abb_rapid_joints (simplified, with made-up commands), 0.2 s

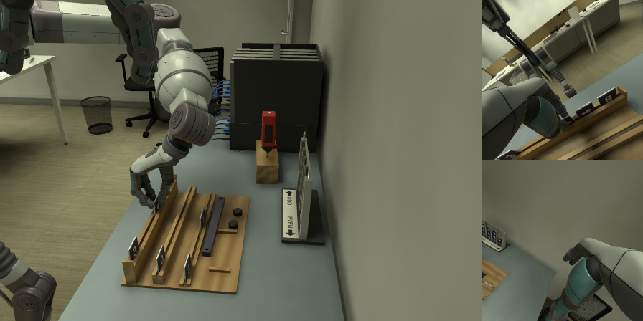R joints 16 124 23 119 102 -58 45, 605 -339 1339, 0 0 -100, 100 0 0, 119, tips 21 -14 152, 30 130 154, 6 130 155. L joints 106 35 -107 104 114 -86 -116, 514 98 872, 0 0 -100, 100 -1 0, 2, tips 21 -44 154, 30 -67 155, 6 -67 155. Torso joints 489. Base. Camera 808 -720 1433, -7 88 -47, 100 8 0
T_ROB_R: MoveAbsJ [15.8,123.9,23.4,119.1,101.5,-57.8,44.8], v10, fine, tool0;
T_ROB_R: g_MoveTo 119.0;
T_ROB_R: Set_thumb [21.3,-13.6,151.9];
T_ROB_R: Set_index [29.9,129.6,153.6];
T_ROB_R: Set_middle [5.8,130.3,154.5];
T_ROB_L: MoveAbsJ [105.8,35.0,-107.4,104.2,114.4,-85.9,-116.2], v10, fine, tool0;
T_ROB_L: g_MoveTo 2.2;
T_ROB_L: Set_thumb [21.2,-44.5,153.8];
T_ROB_L: Set_index [30.1,-66.8,154.9];
T_ROB_L: Set_middle [5.6,-67.4,155.2];
Set_torso [489.1];
Set_base [0.0,0.0,0.0];

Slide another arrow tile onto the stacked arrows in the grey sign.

T_ROB_R: Set_thumb [21.2,-13.5,151.9];
T_ROB_R: Set_middle [5.7,130.2,154.5];
T_ROB_L: MoveAbsJ [106.0,35.1,-107.3,104.3,114.5,-86.1,-116.1], v20, fine, tool0;
T_ROB_L: g_MoveTo 0.5;
T_ROB_L: Set_thumb [22.7,-56.1,149.7];
T_ROB_L: Set_index [29.1,-60.4,152.3];
T_ROB_L: Set_middle [5.6,-66.1,153.1];
Set_base [0.1,0.0,0.0];
